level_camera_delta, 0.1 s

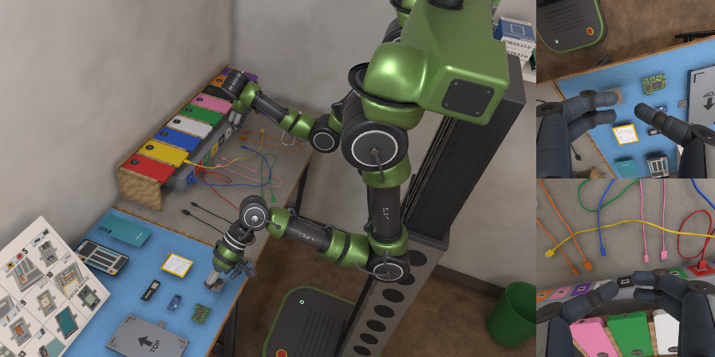R -28 907 1263, -7 100 7, -48 3 -88, 14, tips 0 -16 129, 12 15 130, -12 16 131. L -32 942 606, -7 100 3, -67 -3 -75, 19, tips 0 18 129, 12 -17 131, -12 -17 131. Base. Camera 1063, 6 68 73, 100 -9 0

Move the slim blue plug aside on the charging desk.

R522535554499506497499t500500500i500500500m500500500 L500500500500500500499t500500500i500500500m500500500 B500500500
